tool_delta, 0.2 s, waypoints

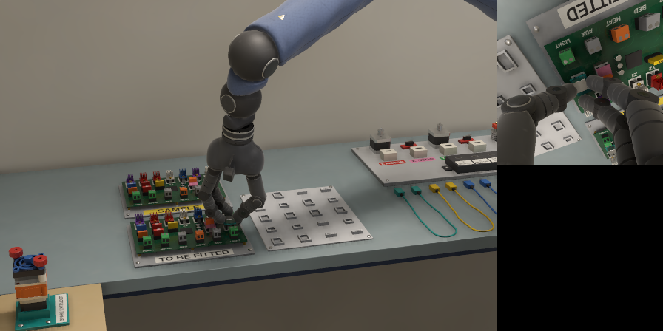R -42 733 1495, -9 98 18, -97 -13 21, 6, tips 0 -16 176, 15 17 178, -15 9 177. Base. Camera 774, 0 39 92, 100 1 0

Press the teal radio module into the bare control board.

R501499507500500500494t500514495i500487496m500492497 B500500500
